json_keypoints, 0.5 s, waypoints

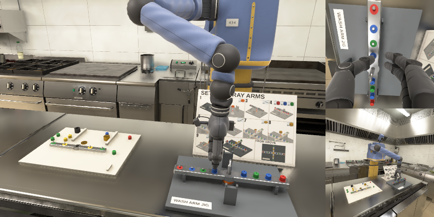R 836 -133 99, 1 0 -100, -100 4 -1, 25, tips 0 -25 177, 15 22 178, -15 23 178. Base. Camera 1563 -193 565, -92 -17 -36, -18 98 0
{"arm": {"points": [835.0, -132.5, 218.6, 858.3, -133.6, 98.8, 813.8, -132.0, 98.4], "thumb": [0.0, -24.7, 176.9], "index": [15.2, 22.1, 178.4], "middle": [-15.2, 22.5, 178.1]}, "base": [0.0, 0.0, 0.000]}

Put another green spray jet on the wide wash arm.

{"arm": {"points": [819.3, -208.1, 232.8, 840.9, -209.1, 112.6, 796.2, -207.6, 112.9], "thumb": [0.0, -24.9, 176.8], "index": [15.2, 22.3, 178.3], "middle": [-15.2, 23.4, 178.0]}, "base": [0.1, 0.0, 0.000]}
